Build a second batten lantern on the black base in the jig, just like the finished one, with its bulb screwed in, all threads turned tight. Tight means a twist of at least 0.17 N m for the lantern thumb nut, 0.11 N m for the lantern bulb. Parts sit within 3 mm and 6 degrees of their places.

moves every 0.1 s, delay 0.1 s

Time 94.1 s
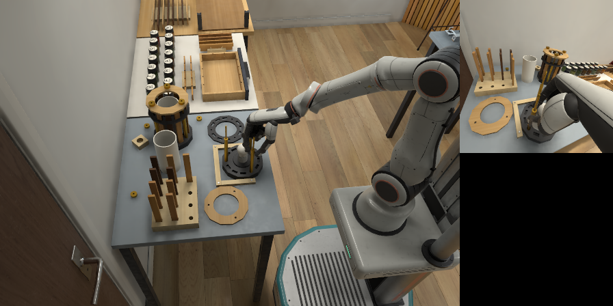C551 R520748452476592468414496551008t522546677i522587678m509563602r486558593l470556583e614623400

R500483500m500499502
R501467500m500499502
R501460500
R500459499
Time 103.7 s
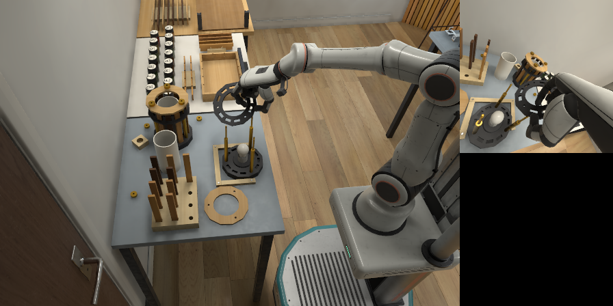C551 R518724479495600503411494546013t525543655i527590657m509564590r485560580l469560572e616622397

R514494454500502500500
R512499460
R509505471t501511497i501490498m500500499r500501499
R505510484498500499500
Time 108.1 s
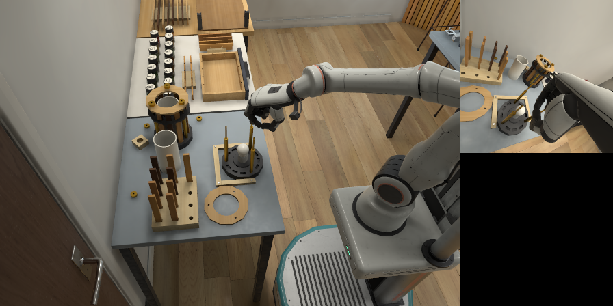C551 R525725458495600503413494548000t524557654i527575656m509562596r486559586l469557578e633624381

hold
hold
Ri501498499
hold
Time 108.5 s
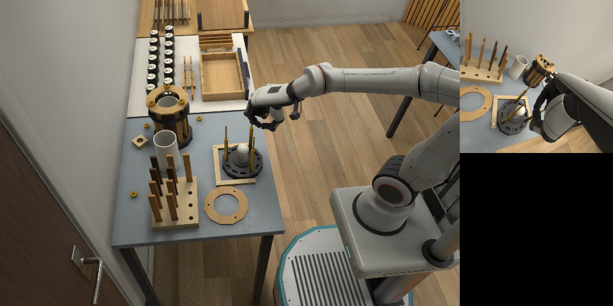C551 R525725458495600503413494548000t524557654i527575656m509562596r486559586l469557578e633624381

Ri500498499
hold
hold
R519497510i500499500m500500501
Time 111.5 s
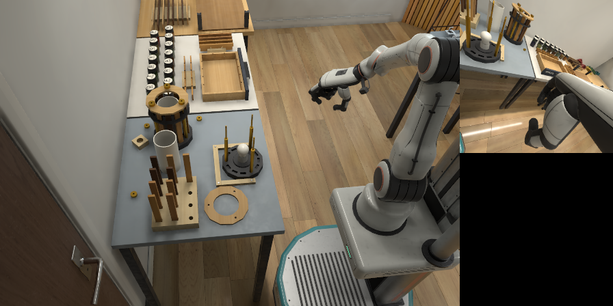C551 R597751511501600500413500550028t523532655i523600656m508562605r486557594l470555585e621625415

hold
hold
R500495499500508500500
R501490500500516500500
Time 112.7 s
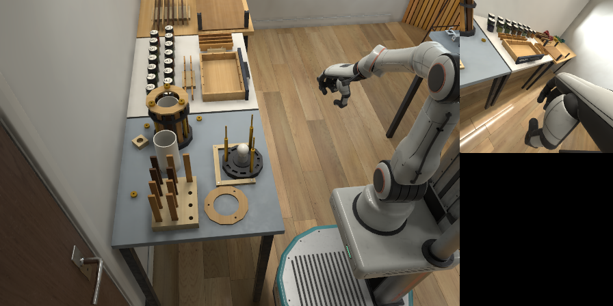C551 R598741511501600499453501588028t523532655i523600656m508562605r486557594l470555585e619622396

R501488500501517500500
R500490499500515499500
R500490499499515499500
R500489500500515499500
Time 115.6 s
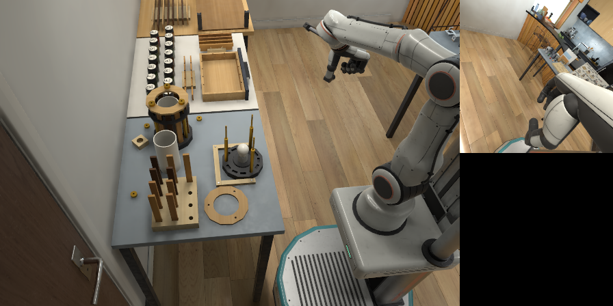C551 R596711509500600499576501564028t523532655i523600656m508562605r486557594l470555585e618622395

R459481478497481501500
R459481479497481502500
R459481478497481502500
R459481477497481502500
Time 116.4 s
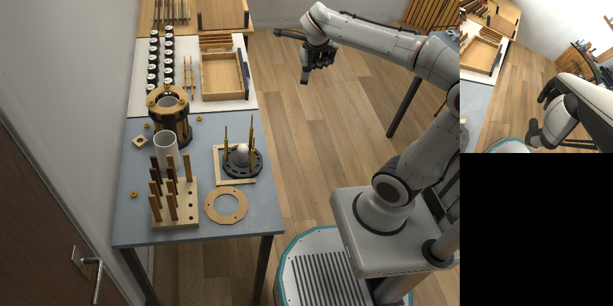C551 R561695489501600491530508595028t523532655i523600656m508562605r486557594l470555585e626623385

R462482472497481502500
R463483469496481502500
R464484467496481502500
R465485464497481501500
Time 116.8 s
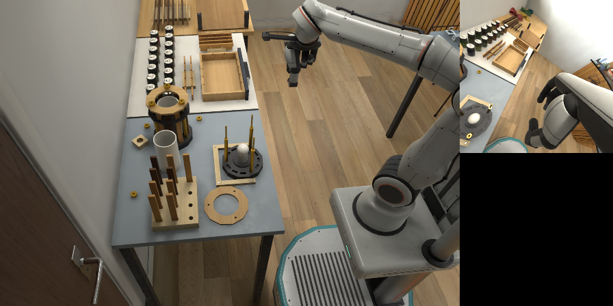C551 R545687476503599488502512599028t523532655i523600656m508562605r486557594l470555585e628623385

R467485461497481501500
R468485457496481501500
R469486455496481501500
R472488454496482500500
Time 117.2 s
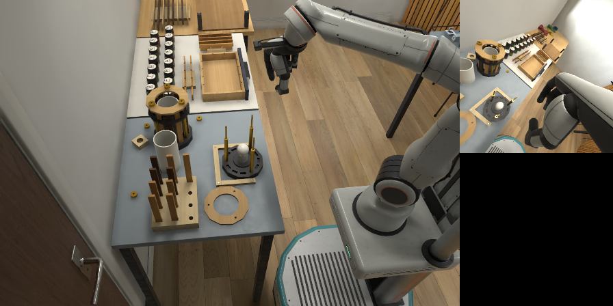C551 R531681458507599486475515596028t523532655i523600656m508562605r486557594l470555585e631623386

R473489452496482500500
R475490451496483500500
R476490450496483500500
R478491449496483500500
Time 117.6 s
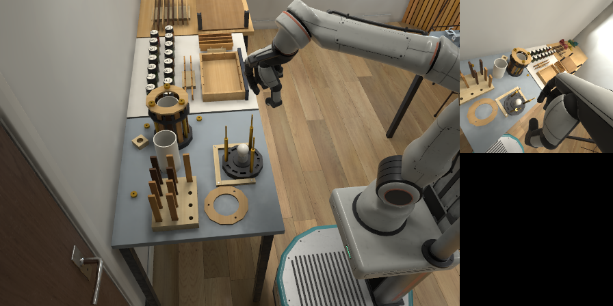C551 R521676437513598486451519585028t523532655i523600656m508562605r486557594l470555585e631623388

R479491449497483500500
R481492448496483499500
R482492447496483499500
R486492446496483499500
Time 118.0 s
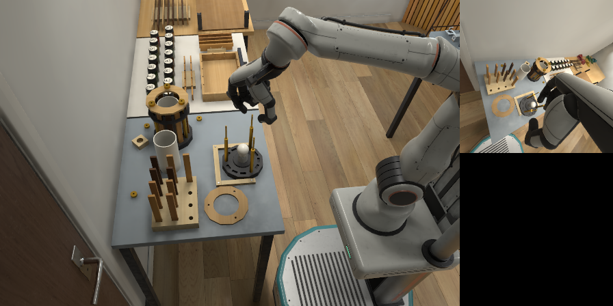C551 R513673418517598487434522572028t523532655i523600656m508562605r486557594l470555585e629623391

R490492445497483499500
R494493445497483499500
R498493444497483499500
R502493445497483499500
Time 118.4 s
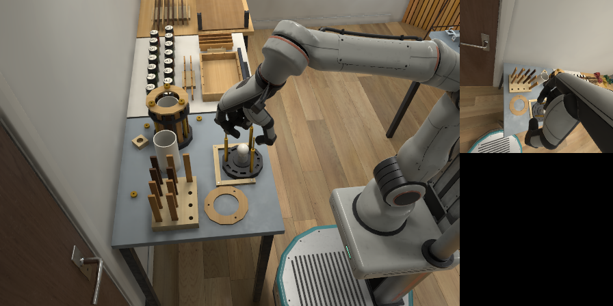C551 R509670391523597490417525550028t523532655i523600656m508562605r486557594l470555585e626623393

R506495445497483499500
R510495446497484498500
R513496446497484498500
R516496446498484498500
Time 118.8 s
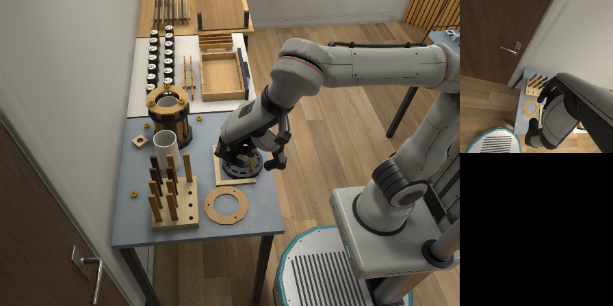C551 R513667367528596495408528527028t523532655i523600656m508562605r486557594l470555585e624622394

R519496448498485498500
R521496448498486498500
R522497448498485498500
R522497448498485498500
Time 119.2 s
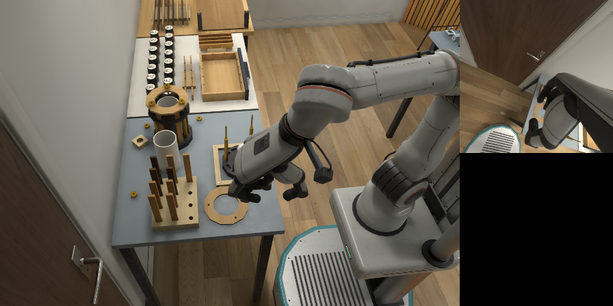C551 R521666345530595502405530506028t523532655i523600656m508562605r486557594l470555585e623622394

R524497449498485498500
R527498452498485498500
R531497453498485497500
R534497456499486497500
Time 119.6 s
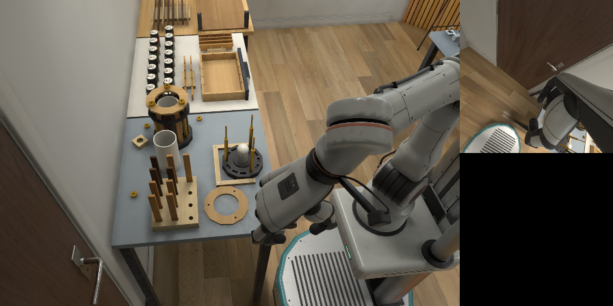C551 R533665323531595509407532484028t523532655i523600656m508562605r486557594l470555585e620622393

R537498458499486497500
R541498461498485498500
R543498466499486498500
R547498470499486497500
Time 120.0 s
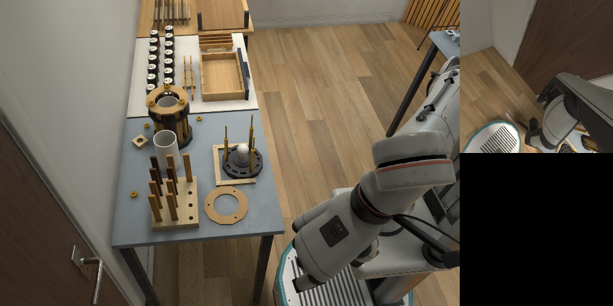C551 R549664306531594516413535464028t523532655i523600656m508562605r486557594l470555585e618622391

R545499474499487497500
R529499486499493498500
R511499496
hold
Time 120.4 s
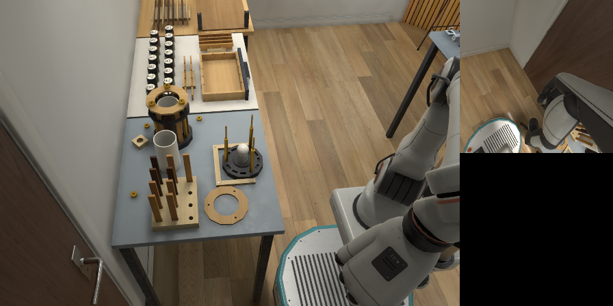C551 R565664297530593521420536452028t523532655i523600656m508562605r486557594l470555585e619622391

R499500501499500499500
hold
R504500500500499499500
R522499493500495499500
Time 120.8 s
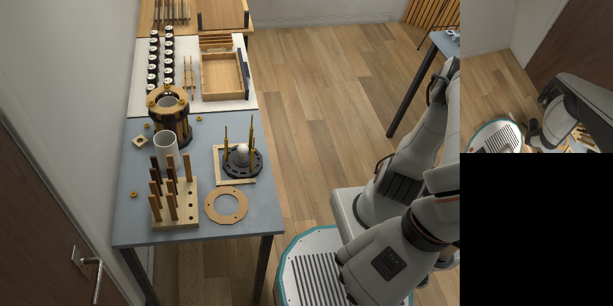C551 R565664297531593520420537452028t523532655i523600656m508562605r486557594l470555585e619622391

R542499485501490499500
R552499483501488499500
R553499483501488499500
R553499485500488498500
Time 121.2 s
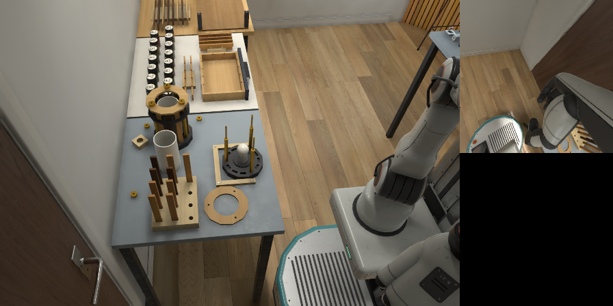C551 R580664292529592525427538443028t523532655i523600656m508562605r486557594l470555585e619622391

R553500484500488498500
R552500484500489498500
R553499484501489497500
R553499484501489497500
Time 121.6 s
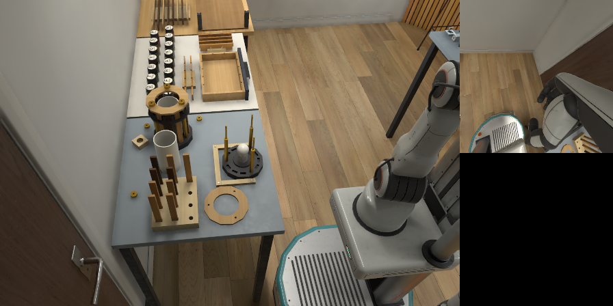C551 R606664284524592532440540430028t523532655i523600656m508562605r486557594l470555585e619622390

R551500484500489497500
R544500487500490497500
R534499491500492497500
R519499495
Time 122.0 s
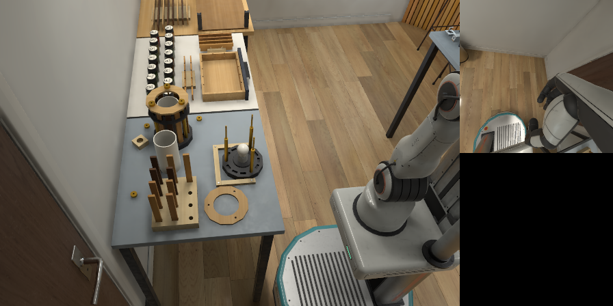C551 R625664279520591537452542423028t523532655i523600656m508562605r486557594l470555585e620623383

hold
hold
hold
R499500501
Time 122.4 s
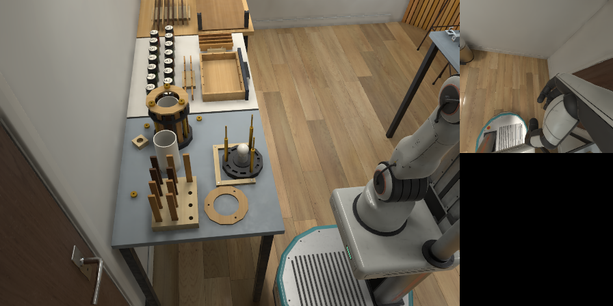C551 R630664278521590537455543422028t523532655i523600656m508562605r486557594l470555585e620623381

hold
hold
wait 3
R499499503
hold
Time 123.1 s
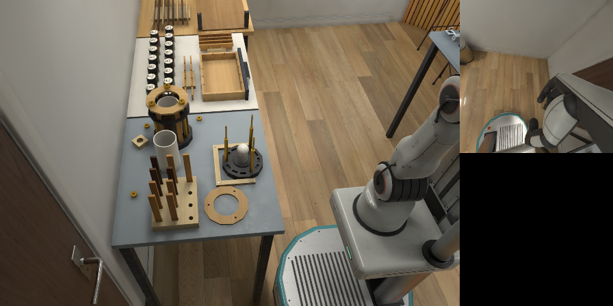C551 R630664277521590537455543422028t523532655i523600656m508562605r486557594l470555585e620623382

hold
hold
R520503500500493497500
R540507500499486494500
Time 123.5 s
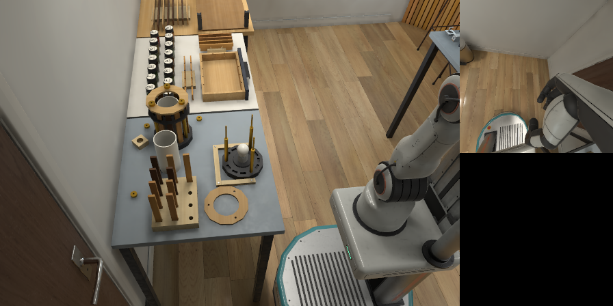C551 R630664278521590537456543421028t523532655i523600656m508562605r486557594l470555585e620623382

R549509500499484494500
R548508500499485493500
R548508499499485492500
R548508499499485492500
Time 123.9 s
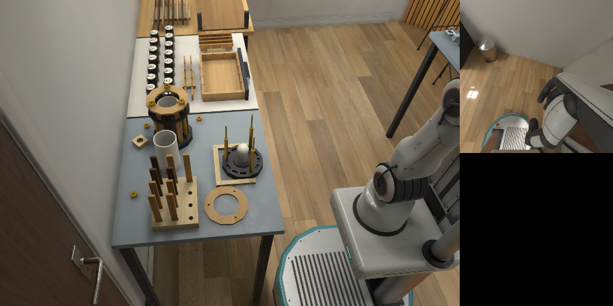C551 R651668278520588542480546413028t523532655i523600656m508562605r486557594l470555585e621623381

R548508500499485492500
R548509500499485491500
R547508500498485491500
R547508499498485492500
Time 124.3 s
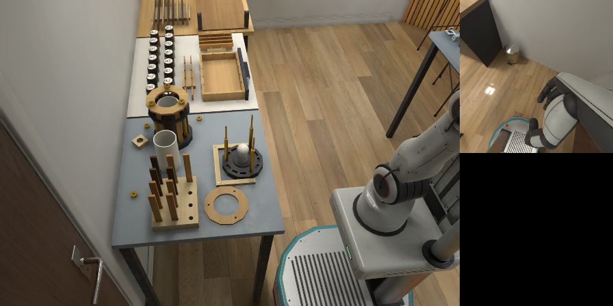C551 R672672278518587547506546412028t523532655i523600656m508562605r486557594l470555585e624624376

R547507499499485492500
R545507499499486492500
R530505500499491494500
hold
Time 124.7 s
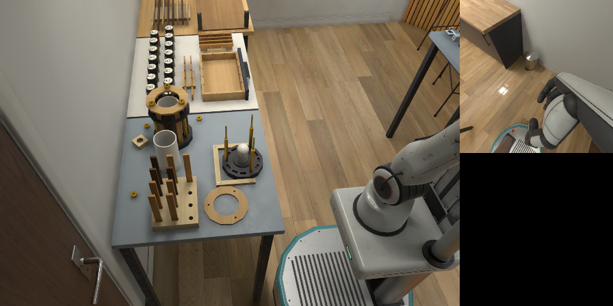C551 R692675277516585550530544415028t523532655i523600656m508562605r486557594l470555585e629626369

R500498502
R498498501
hold
R499499501500500499500
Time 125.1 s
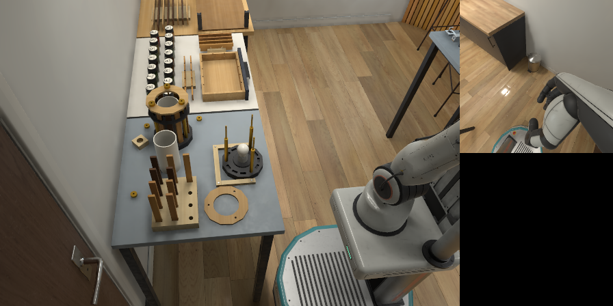C551 R693675277517585550531543415028t523532655i523600656m508562605r486557594l470555585e629626368

hold
hold
R476500502499508502500
R452500502499515505500
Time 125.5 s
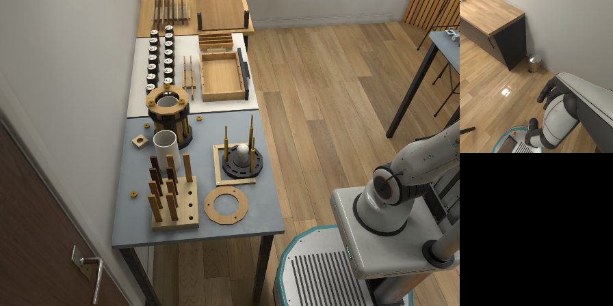C551 R693675277517585549531543415028t523532655i523600656m508562605r486557594l470555585e629626368

R440498503499518506500
R441499503499519506500
R442500503499519507500
R442499503499518507500
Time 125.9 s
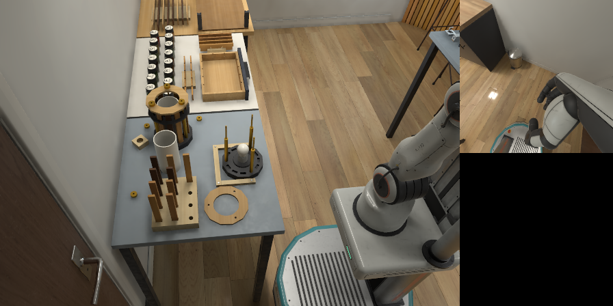C551 R669675277524588542503543410028t523532655i523600656m508562605r486557594l470555585e623623379

R443499502499517507500
R444499502499517508500
R444500503500517508500
R444500503500518507500
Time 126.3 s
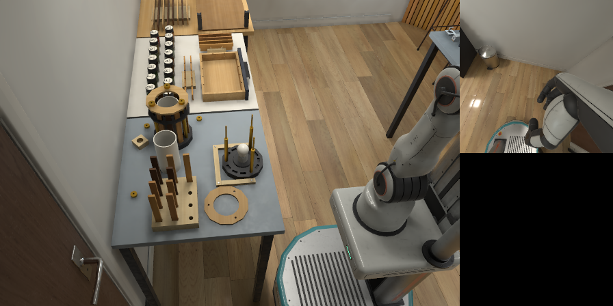C551 R644675277526590534475540412028t523532655i523600656m508562605r486557594l470555585e620622388

R444500503499518507500
R444499503499517508500
R444499503500518508500
R444500502500518508500
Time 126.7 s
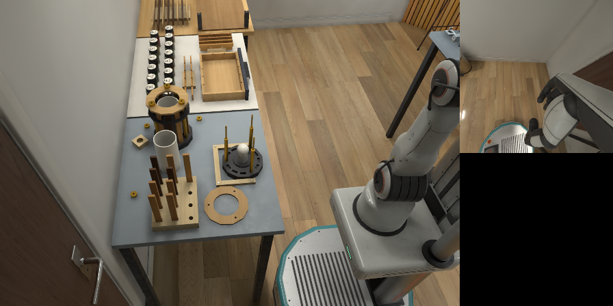C551 R620676277526593525449536422028t523532655i523600656m508562605r486557594l470555585e619622393

R445500502500517507500
R445500503499517507500
R452500503499516507500
R463500502500512506500
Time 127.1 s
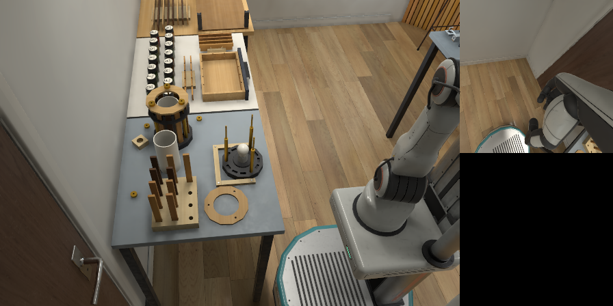C551 R597676277524595517427530438028t523532655i523600656m508562605r486557594l470555585e619622392

R479499501500507504500
hold
hold
hold
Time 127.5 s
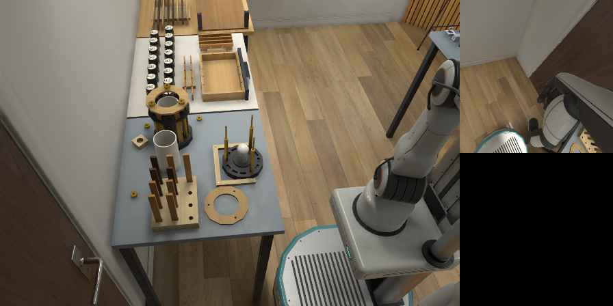C551 R589676277522596515421527445028t523532655i523600656m508562605r486557594l470555585e619622391

hold
B500497500
B499491500
B498484500
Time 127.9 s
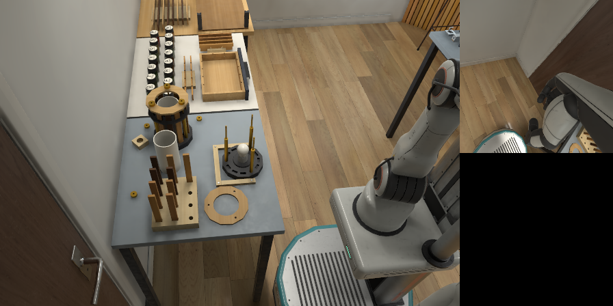C551 R589676277522596516421527445028t523532655i523600656m508562605r486557594l470555585e619622391

B498477500
B498470500
B497465500
B496459500
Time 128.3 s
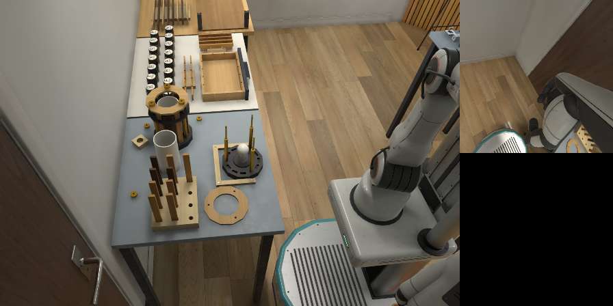C551 R589676289522596515421527445028t523532655i523600656m508562605r486557594l470555585e619622401

B496453500
B496449501
B495445501
B495440500
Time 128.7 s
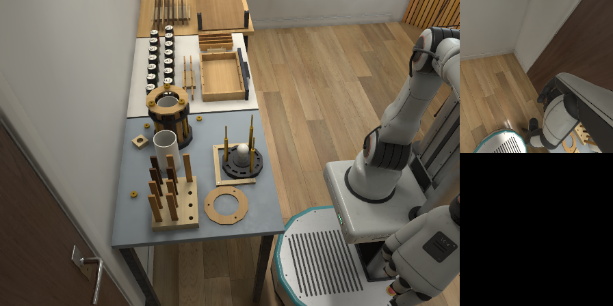C551 R589676309522596515421526444028t523532655i523600656m508562605r486557594l470555585e618622420

B494436500
B494433500
B494432500
B494430500
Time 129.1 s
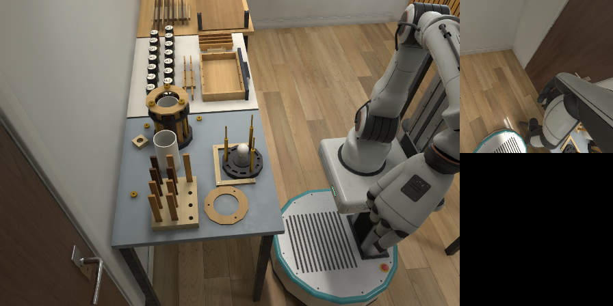C551 R588676338522596515421526444028t523532655i523600656m508562605r486557594l470555585e618622448

B494427500
B494426501
B494427501
B494428500
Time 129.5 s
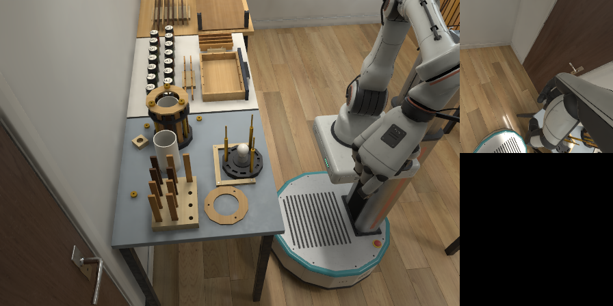C551 R588676365521596515421526444028t523532655i523600656m508562605r486557594l470555585e617622479

B494430500
B494430500
B494433500
B494437500
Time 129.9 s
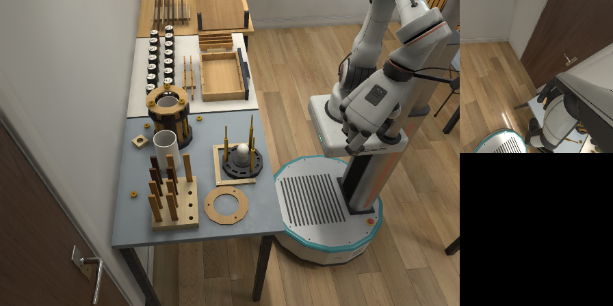C551 R587676400521596515421526444028t523532655i523600656m508562605r486557594l470555585e616622510

B495441500
B495445500
B496449501
B496454501
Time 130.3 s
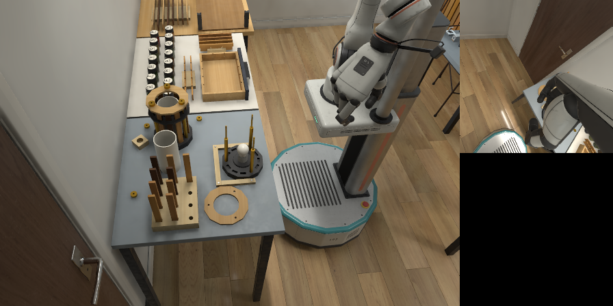C551 R586676422522596515421526444028t523532655i523600656m508562605r486557594l470555585e616622536

B496459500
B497464500
B498471500
B498478500
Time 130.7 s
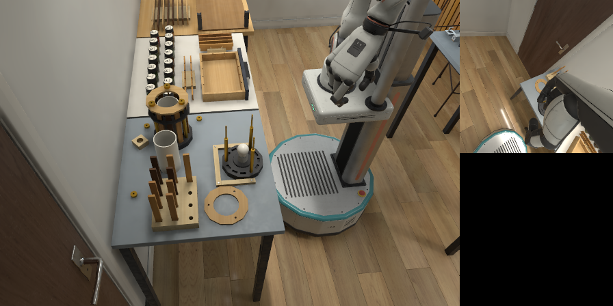C551 R586676443521596515421526444028t523532655i523600656m508562605r486557594l470555585e615622555

B498484500
B499490500
hold
hold
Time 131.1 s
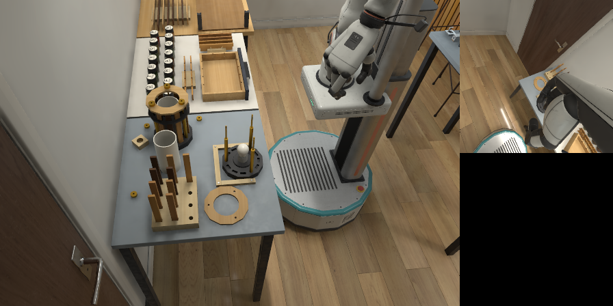C551 R586676449521596515421526444028t523532655i523600656m508562605r486557594l470555585e615622562

hold
hold
hold
R483503518500504500500
